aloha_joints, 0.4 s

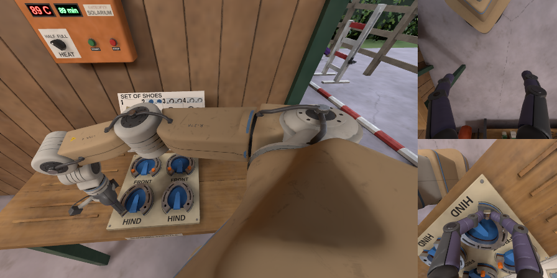R joints 83 -12 -104 36 -76 4 146, 455 -69 56, 0 0 -100, 99 -10 0, 9, tips 0 -13 146, 0 12 146. L joints 101 49 -118 124 -69 -6 111, 306 314 96, 0 0 -100, -63 77 0, 126, tips 0 74 147, 0 -73 147. Torso joints 540. Base. Head -56 44. Camera 65 -66 614, 40 -60 -70, -83 -56 0
[1.756, 0.859, -2.063, 2.160, -1.207, -0.109, 1.941, 1.00, 0.000, 0.074, 0.147, 0.000, -0.073, 0.147, 1.441, -0.211, -1.807, 0.633, -1.334, 0.078, 2.541, 0.07, 0.000, -0.013, 0.146, 0.000, 0.012, 0.146, 0.540, 0.000, 0.000, 0.000, -0.982, 0.772]

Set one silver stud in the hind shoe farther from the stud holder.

[1.757, 0.859, -2.062, 2.161, -1.208, -0.109, 1.942, 1.00, 0.000, 0.074, 0.147, 0.000, -0.073, 0.147, 1.440, -0.213, -1.809, 0.629, -1.334, 0.079, 2.538, 0.15, 0.000, -0.019, 0.146, 0.000, 0.018, 0.146, 0.540, 0.000, 0.000, 0.000, -0.983, 0.772]
